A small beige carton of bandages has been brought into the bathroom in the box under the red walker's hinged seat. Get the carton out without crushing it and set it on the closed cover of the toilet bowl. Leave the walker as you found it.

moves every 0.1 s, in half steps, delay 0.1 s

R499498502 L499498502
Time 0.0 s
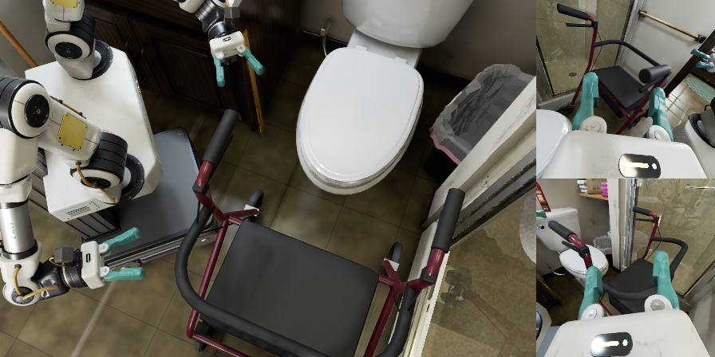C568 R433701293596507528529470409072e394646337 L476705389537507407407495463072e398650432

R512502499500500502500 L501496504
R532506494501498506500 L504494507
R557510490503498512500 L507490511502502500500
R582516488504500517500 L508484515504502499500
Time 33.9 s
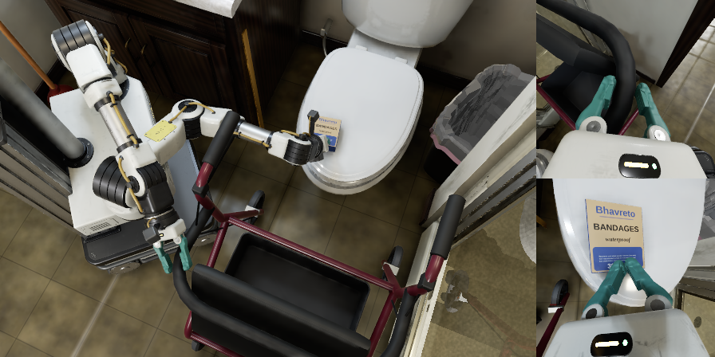C568 R529802398542575550589454493000e434769401 L442738292527553420406534492027e392688400

R502490508
R512484526
R525484543
R529492553
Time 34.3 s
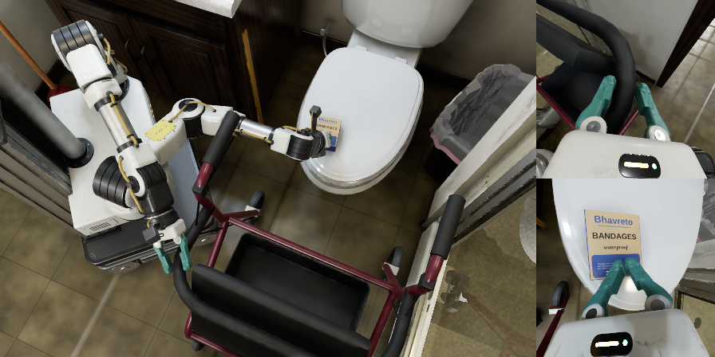C568 R532800403542576550589455494000e435767401 L442738292527553420406534492027e392688400

R529502553
R520508538
R509512520
R499508504
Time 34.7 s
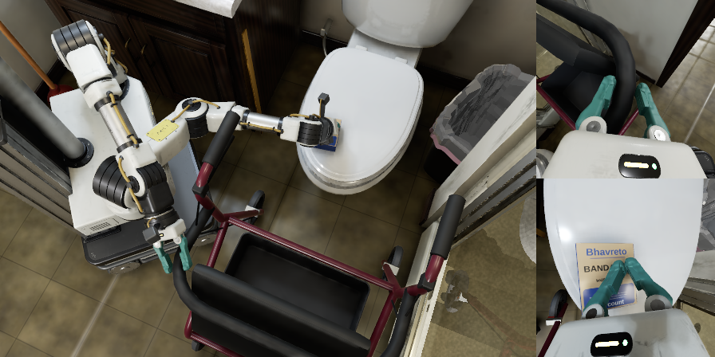C568 R536802411542576550589455494000e437766400 L442738292527553420406534492027e392688400

R492502492
R481502480
R473502472
R469502466
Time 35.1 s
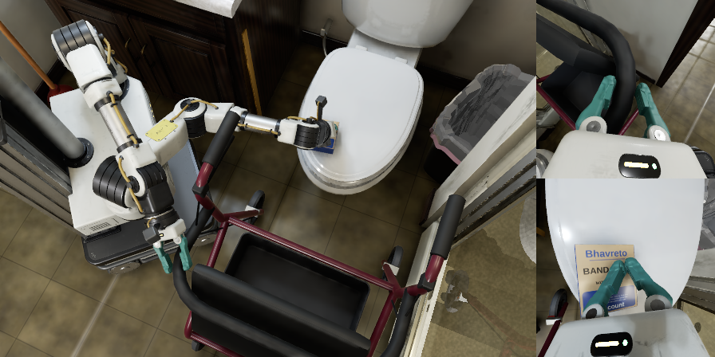C568 R533802407542576550589455493000e435767401 L442738292527553420406534492027e392688400

R470502468
R475502473
R482502484
R489498490
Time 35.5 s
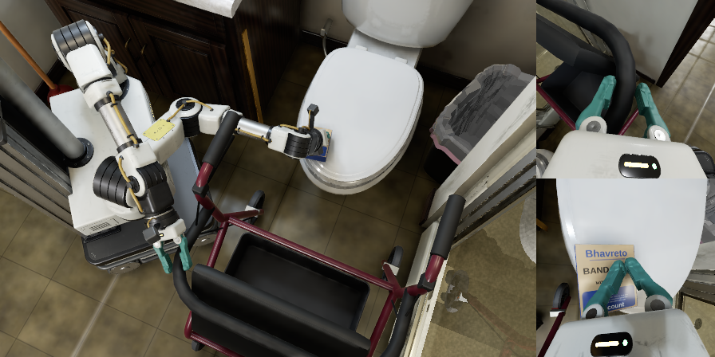C568 R528802402542575550589454493000e432768402 L442738292527553420406534492027e392688400

R497494497
hold
R498496500
hold
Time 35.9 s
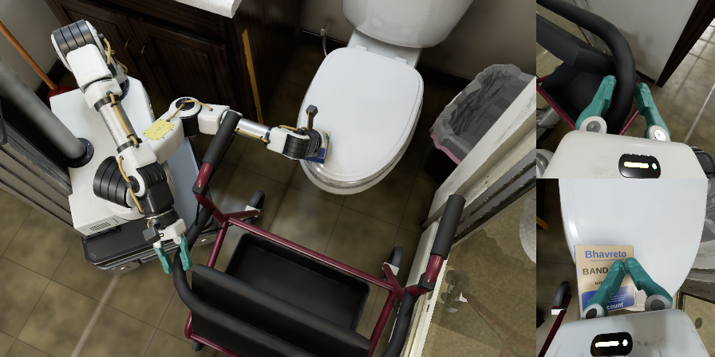C568 R528801402542576550589455494000e432768402 L442738292527553420406534492027e392688400

hold
R498492500505508503500
R496484499510516508500
R493474498518528514500
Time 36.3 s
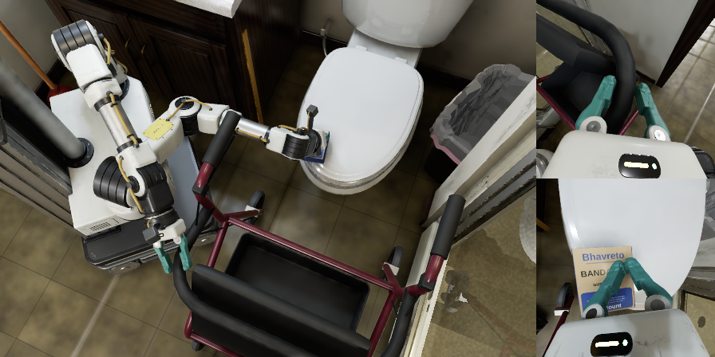C568 R527800401543575550590458487000e431766403 L442738292527553420406534492027e392688400

R491470496525538519500
R486470495529544520500
R484472492533546519500
R479476491537546518500
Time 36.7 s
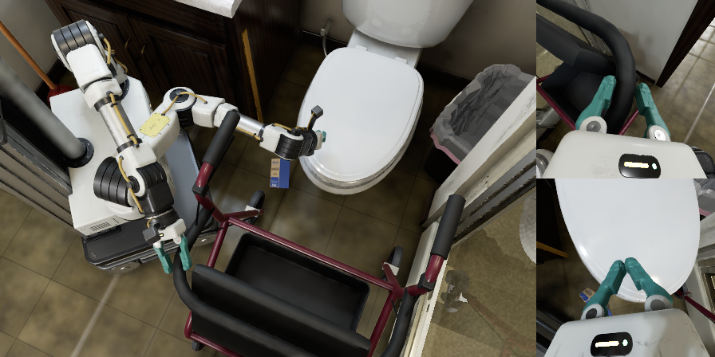C568 R525794400549570552584477452000e428759407 L442738292527553420406534492027e392688400

R477480491539546517500
R477484489541546515500e471470515
R475488490543544514540e470472513
R472492488545542514540
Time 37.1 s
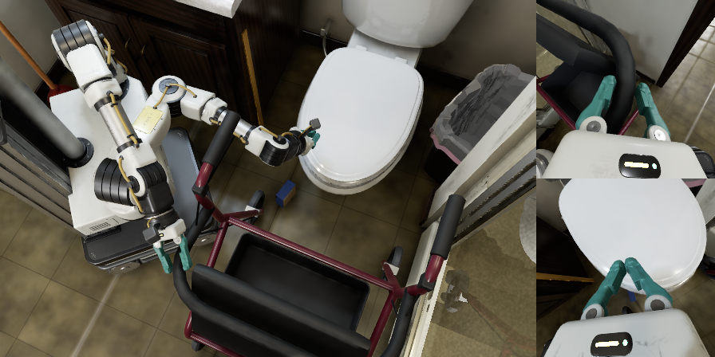C568 R520790398559560554563507423000e422752410 L442738292527553420406534492027e392688400

R472496488546540511540
R472498488548540511540
R472500486548538511538
R474504486550536510500
